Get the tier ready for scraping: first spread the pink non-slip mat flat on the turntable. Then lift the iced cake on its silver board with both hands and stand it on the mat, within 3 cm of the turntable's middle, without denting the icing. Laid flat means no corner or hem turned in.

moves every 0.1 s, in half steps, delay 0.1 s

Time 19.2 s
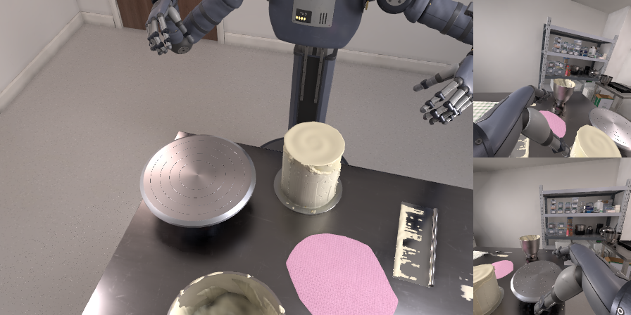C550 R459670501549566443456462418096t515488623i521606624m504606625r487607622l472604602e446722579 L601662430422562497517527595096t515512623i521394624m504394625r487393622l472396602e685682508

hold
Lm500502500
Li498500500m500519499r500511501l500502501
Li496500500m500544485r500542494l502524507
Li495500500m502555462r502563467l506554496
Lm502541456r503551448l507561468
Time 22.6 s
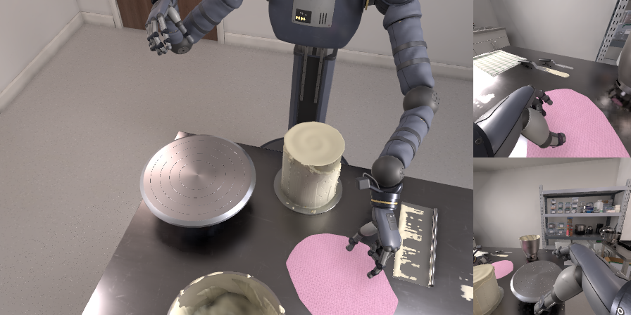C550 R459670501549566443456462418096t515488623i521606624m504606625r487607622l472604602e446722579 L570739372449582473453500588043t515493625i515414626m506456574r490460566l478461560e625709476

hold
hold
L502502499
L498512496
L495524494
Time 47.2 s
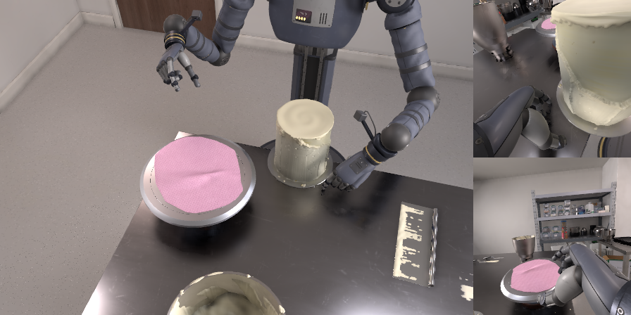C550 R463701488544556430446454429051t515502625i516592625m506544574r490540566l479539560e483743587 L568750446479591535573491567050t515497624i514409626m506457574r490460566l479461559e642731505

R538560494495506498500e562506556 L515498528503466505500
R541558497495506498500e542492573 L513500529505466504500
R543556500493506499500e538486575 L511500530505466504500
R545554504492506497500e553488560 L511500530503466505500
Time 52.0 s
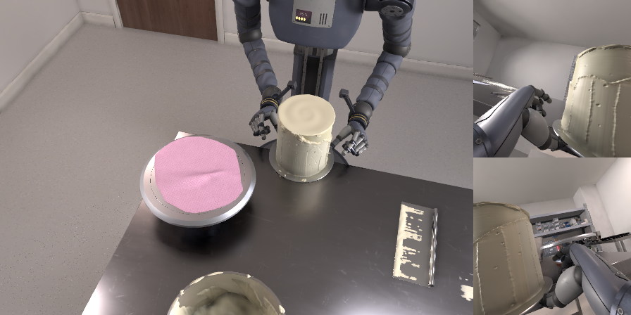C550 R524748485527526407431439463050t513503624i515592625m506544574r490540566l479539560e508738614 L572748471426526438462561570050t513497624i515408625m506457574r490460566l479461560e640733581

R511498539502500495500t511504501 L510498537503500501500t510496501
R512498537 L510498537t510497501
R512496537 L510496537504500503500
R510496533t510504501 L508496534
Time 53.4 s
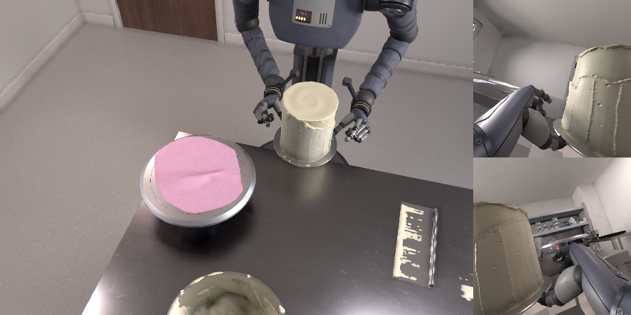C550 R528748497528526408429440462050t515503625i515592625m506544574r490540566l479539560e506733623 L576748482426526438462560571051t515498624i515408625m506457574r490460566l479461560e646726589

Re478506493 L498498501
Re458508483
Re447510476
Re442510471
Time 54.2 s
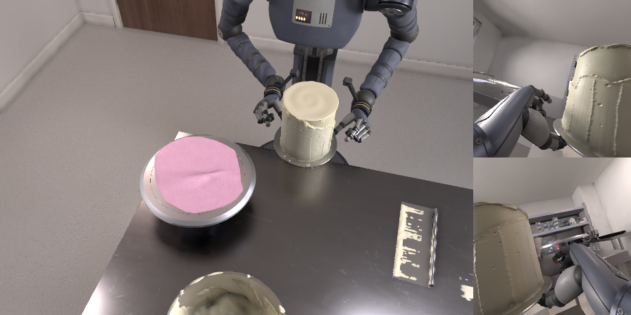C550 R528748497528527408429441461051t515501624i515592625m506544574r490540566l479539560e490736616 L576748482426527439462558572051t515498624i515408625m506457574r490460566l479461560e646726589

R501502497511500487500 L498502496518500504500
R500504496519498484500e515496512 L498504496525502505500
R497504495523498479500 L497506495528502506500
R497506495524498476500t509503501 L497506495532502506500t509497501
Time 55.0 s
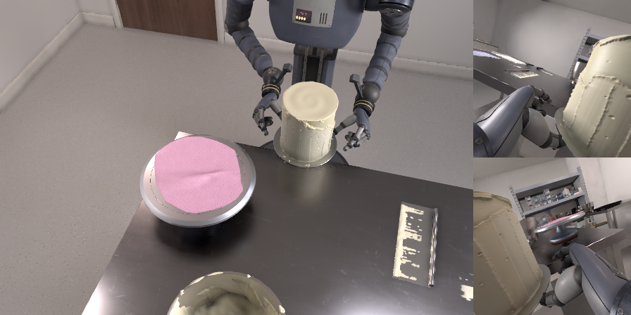C550 R527752496541542419420474446050t515503625i515592625m506544574r490540566l479539560e495734620 L575752481421542456464525590049t516497625i515408625m506457574r490460566l479461560e634726596

R499508494527494475500e463508476 L495508494536506504500
R502508495527492477500t509501500e447508467 L495510496536508504500t508499500e456520489
R502508495528490479500e441506459 L496510497536510504500e487524475
R502510495528488479500t508499500e436504454 L496510497537510501500t508500499e510526463
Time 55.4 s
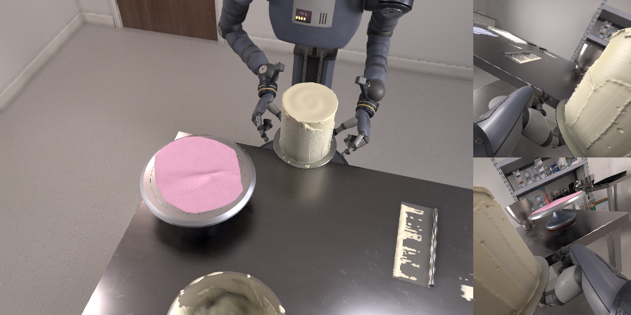C550 R528755495552549430421499439048t516505625i515592625m506544574r490540566l479539560e485736614 L574755481418549472469501595048t516495625i515408625m506457574r490460566l479461560e626730594

R504508494526486480500t508498500e434500451 L495508496534512501500t507501499e531526450
R507504492521480485500e420492440 L494506496527520500500t507502499e560524438
R511500490517472489500t508497500e372472404 L491504496520526499500t507503499e582516427
R511498490511472495500e347444372 L491502496511526499500t507505500e584506428
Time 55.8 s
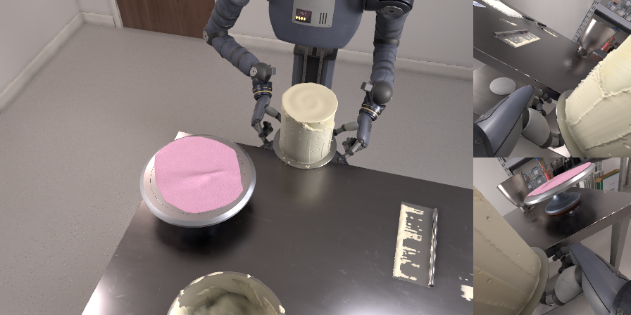C550 R530757494567552447431519430047t515505625i515592625m506544574r490540566l479539560e466733600 L573757481416553493481481596046t516493624i515408625m506457574r490460566l479461560e639734581

R505498493505476497500t509495500e361424365 L490500498504524500500t507506500e571498437
R502498495504478498500e390416372 L489498501503524501500t507506500
R502496495504476498500t509495499e416412379 L489496501503524501500t507506499
R503494492502476499500e438414392 L489496501502524499500
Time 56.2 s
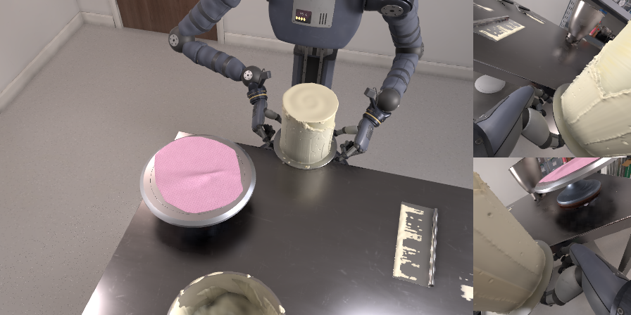C550 R531758493576553462445521419049t515504625i515592625m506544574r490540566l479539560e441717574 L571758481416553511499478598048t515496624i515408625m506457574r490460566l479461560e652734568

R503496492500478500500t509495499e462432421 L491496500500522500500
R504494494500482500500e480454452 L495494498498518501500t507505500
R504492498498488501500 L498494501496510500500
R500490500495494503500 L499492503494504501500t507503500
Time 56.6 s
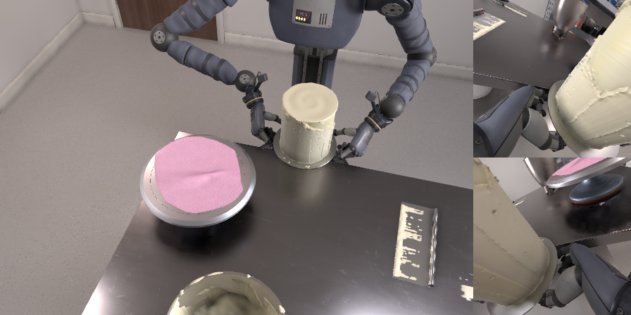C550 R532758492581553473458520412051t515501624i515592625m506544574r490540566l479539560e436707563 L569758481419553523514480597052t515499624i515408625m506457574r490460566l479461560e657732561

R498490501491498505500t508497500 L499492503491500500500t506502500
R500488500491500505500t508498500 L501490502491500500500t506501500
R501488502491500505500i501499500 L501490502492500502500
R501488502491500505500 L501488502490500503500t505500500
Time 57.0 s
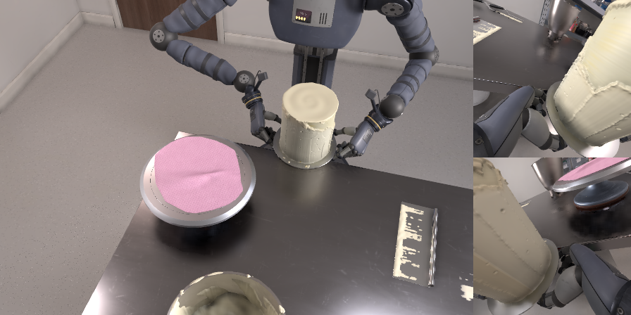C550 R532757492579554471459513410052t516500624i513592625m506544574r490540566l479539560e436708564 L569757481419554521516486598053t516500624i514408625m506457574r490460566l479461560e658732562

R503488501491500505500t506500500i503499501 L501488502489500501500i502501501
R503486501491500505500t505500500i504499501 L499486503489500501500t505499500
R503484501493500504500t504501500 L499484503491500500500t504499500i504503501
R503484501t502501500i505499501 L497482504t503498500i505502501
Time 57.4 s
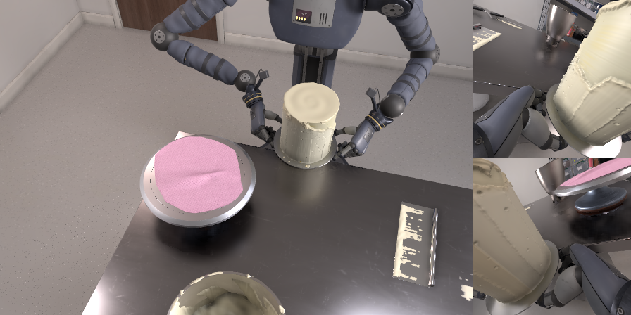C550 R532756492578554469458508410053t519500624i512592625m506544574r490540566l479539560e436708565 L570756481418555517515492598053t516500624i511405625m506457574r490460566l479461560e658731563

R503482501496500505500t501502500i505499501 L497480504496500500500t500494501i504507502m500500499r500500499l500500499
R504478503496500506500i506498501 L497478504495500498500t499489501i504511502m500500497r500500497l500500497
R504480503t500502501 L497480504
Rt501502501i506497501 Lt502489500i504514501m500500497r500500497l501500497
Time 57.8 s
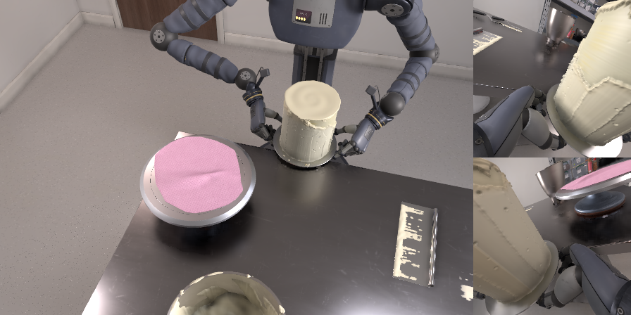C550 R532754492577556468457507410052t517501624i514593625m506544574r490540566l479539560e436707564 L570754480419556516514493599049t513496624i512407625m506457572r490460564l479461558e658731564

Rt502503501 Lm500500497r500500497l501499497
Rt501504501i502497501l500500499 Lt504494501i503508501m500500497r500500497
Rt501509501i501492501m500500499r500500499l500501498 Lt504498501i503504501m500500497r500500497l500500498
R505484502t502515500i501486500m500500497r500500497l501500497 L497482504t505500501i503502501m500500497r500499498l500499498
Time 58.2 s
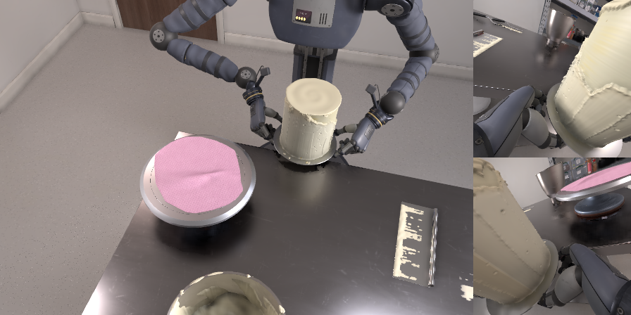C550 R532754492577556468457507410052t513501625i514593625m506544574r490540566l479539560e436707565 L570754480419556516514493599045t510493624i512411625m506457569r490460561l479460555e658731564

R505470502t503521499i503479500l501500497e498478492 L497470504t505500500m500499498e501482497
R505454502i503482500m500500497r500500497l501500497e498460492 L497454504t505500500i503502500m500500501r499499500l500499501e501464497
R505442502t504508500i503491501m500500497r500500497e499452494 L496442505t506501500m500500503r499500502l500500502e499456498
R506440504t504500501i502499501m500500497r500500497l500500498e498454496 L496436506i503502501r500500503l500501503e499458498
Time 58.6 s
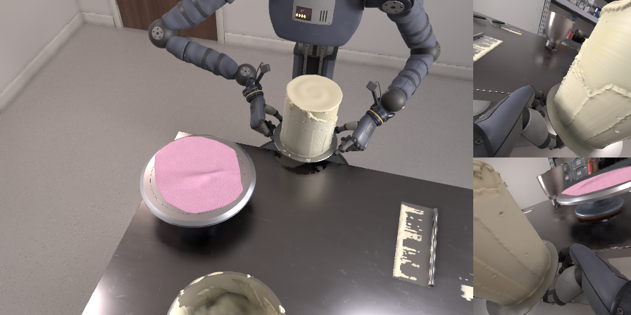C550 R532748492577556468457507410034t510514624i513581625m506544570r490540562l479539556e436700564 L570748480419556516515493599047t509495624i512409625m506456567r490459560l479459554e658725563

R505442502t505498501i502501501m500500497r500500497l500500498e500456496 L496438505m500500503e499460498
R505450502t505498501i503501500m500500497l500500498e500458496 L496448505r500500502l500501502e498460501
R505452502t505498500i503501500m500500497r500501498l500501498e502460495 L496452505m500500502e498460501
R505450502t505497500i503501500r499502499l500501499e500460496 L496450505e498460501
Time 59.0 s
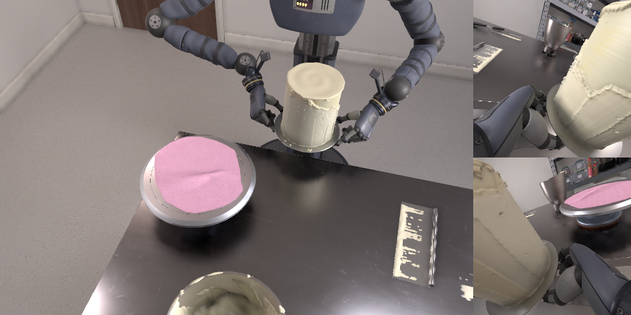C550 R532738492577556468457507410040t510510624i513585625m506544566r491540559l479539553e435691564 L570738480419556516515494599048t509495624i512408625m506457571r490459563l478461557e658716563

R505450502t505497500i503502500m500500501r499501501l500501501e500460496 L496448506t506500501i503504501e498460501
R505454502t505496500i503502500m500500503l500500502e503462496 L496452506e498460501
R505466502i503502500m500500504r500500503l500500503e504468498 L496464505t506499501m500500499e498462501
R504480500t504496501m500500503r500500503 L497480504r500500499l501500499
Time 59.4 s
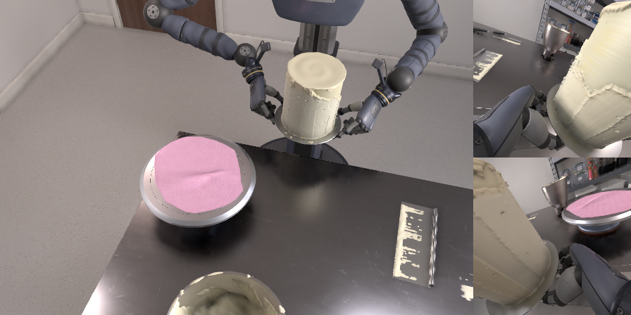C550 R532729492577556468457507410043t511508624i512588625m506544567r490541560l478540554e436683564 L570730480419556516515494599048t509495624i512408625m506456571r490459563l478461557e658707564

Ri503502501m500500503l501499502 Lt506495500i504509501m500500498r500500498
Rr500499502l501499502 Lt506491500i504513501m500500497r500500497l501499498
Rt504498500m500500502 Lt506491500l501499498
Rt504500500i503499501 Lt505495501i503508501m500500497r500500497l500499498
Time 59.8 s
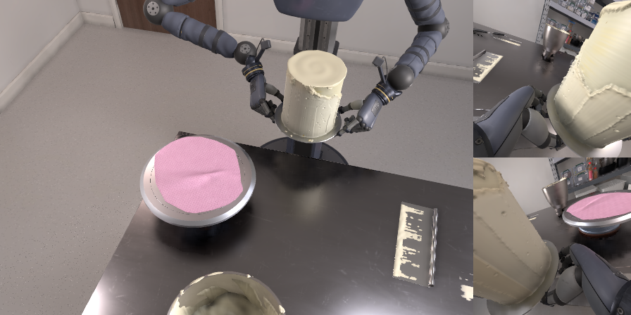C550 R532729492577556468457507410047t511505625i512590625m506544571r490541563l479539557e436682564 L570729480419556516514493599044t510493624i512410625m506456569r490459561l479460555e658706564

Rt504505500i503494501m501500500 L495488507t505499501i503505501m500500497l500500498
R500488504t504507500i503491500m500500497r500501497l500501498 L490486507t505500501i503503501m500499498r500499498l500499498
R491484505t504505500i503493500r500500497 L483482506t505500500i503502500m500499500r500499500l501500500
R480480506496498502500t504502500i503497500m500500497r500500497l501500498 L471478508t506500500i503502501m500500502r500499502l500500502
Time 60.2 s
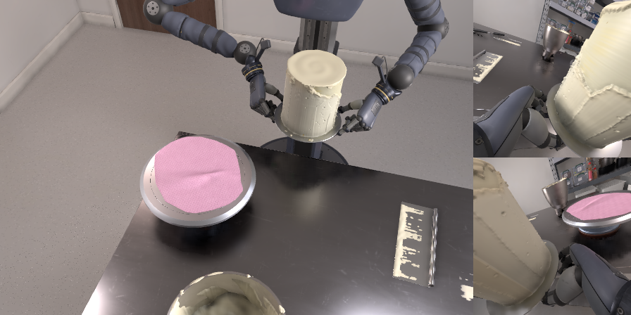C550 R531729492577556468457507410043t511507624i512587625m506544570r490541562l479540556e435681565 L569729480419556516514493599047t509494624i512409625m506456566r490459559l479459553e657707564

R470474507t504500501i503500501m500500498r500501498l500501498 L460474509t506501500i503502501m500501503r500500503l500501503
R455470509t504499501i503500501m500500499r500501500l500500499 L446468512m500501504
R442466510t504498501i503500501m500500501l500500501 L435462513496502500500i503503501r500501502l500501502
R432462508t504499500i503500500m500500502r500500502 L421456512t506502501i503503501m500500503r500501502
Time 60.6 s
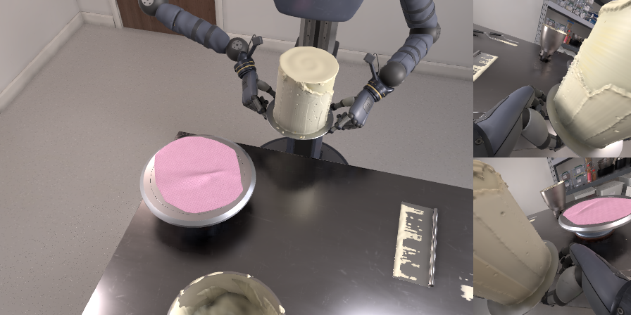C550 R522725493577556468457506410046t511506625i512589625m506544567r490541560l478540554e430672572 L560726482419556516514493599047t509495624i512408625m506457569r490459562l478460556e647713563

R423458503t504499500m500500503r500499502l501500502 L413456506l501500502
R419462495t504501500i503498501r500499502 L409456497r500500502e432532452
R419466483i503499501 L408462487t506500500r500500501e450524424
R423470468t505499500 L411466471t507495500i504508501e455520408
